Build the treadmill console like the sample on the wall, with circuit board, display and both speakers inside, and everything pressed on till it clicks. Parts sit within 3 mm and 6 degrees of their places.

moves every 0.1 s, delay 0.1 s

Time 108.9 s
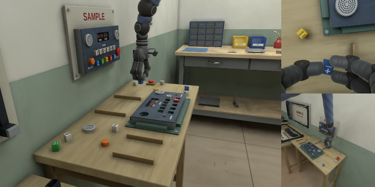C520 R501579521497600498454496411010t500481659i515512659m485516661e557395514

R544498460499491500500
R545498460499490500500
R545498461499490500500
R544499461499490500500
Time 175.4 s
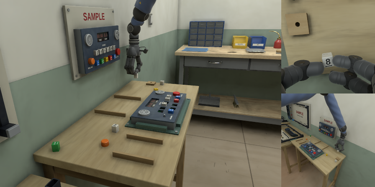C520 R489578560498600498466497406010t500481659i515516661m485512659e543406504

R519489455501458500500e486486462
R519496454501456500500e485492464
R520499454501456500500e486494464
R521498455501456500500e487495464
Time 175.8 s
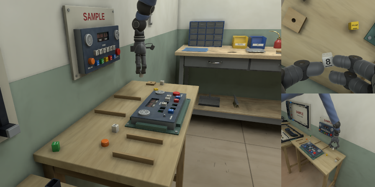C520 R497576540498600500532501405010t500481659i515516661m485512659e537398485

R521498455500457500500e488497464
R521498455500456500500e488498463
R521498455500456499500e489498463
R520498455501456499500e491499462
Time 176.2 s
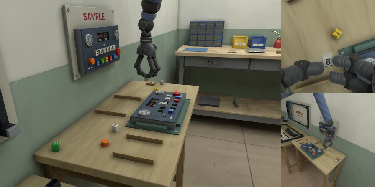C520 R506576519499600501584502446010t500481659i515516661m485512659e533394466

R520498454500456499500e492500461
R521498455500456499500e493501460
R520498455500456499500e494501460
R520498455500456498500e495502459
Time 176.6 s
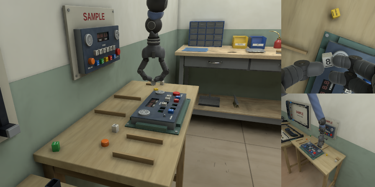C520 R515576498499600503599500512010t500481659i515516661m485512659e531392446

R520498455500457498500e498499465
R520500455500457498500e504492484
R520504457500458498500e508488511
R518509461500462498500e505493523
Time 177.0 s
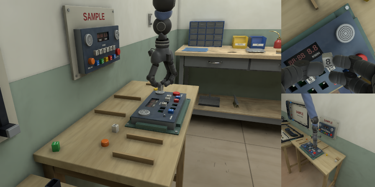C520 R522577480500600505576497565010t500481659i515516661m485512659e532389436

R512513473499473499500e496506513
R507515485499486499500e490516502
R503510494500494500500e492513501
R501503498
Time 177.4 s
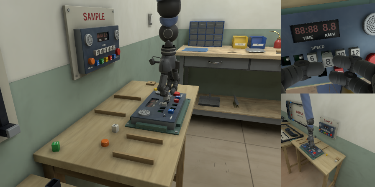C520 R526583470501600505548495587010t500481659i515516661m485512659e531390440

hold
hold
hold
hold
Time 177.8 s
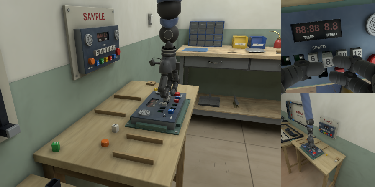C520 R526583470500600505548496587010t500481659i515516661m485512659e531390440

hold
R501499501
hold
Rt500503499i500495498m500499500
hold
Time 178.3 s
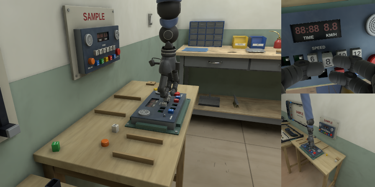C520 R526583470500600505548496587010t500481659i515516661m485512659e531390440

hold
R501500500500502499500
R501503499500503498500
R502504499
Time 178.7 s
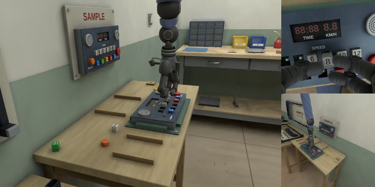C520 R526584470501600505549495587010t500481659i515516661m485511659e531390441

R502504500
R502506501
R502507500
R501504500
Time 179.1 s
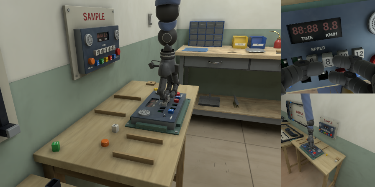C520 R526587470502600505551495586010t500481659i515516661m485511659e530393442

hold
hold
hold
hold
R502499500i500496498
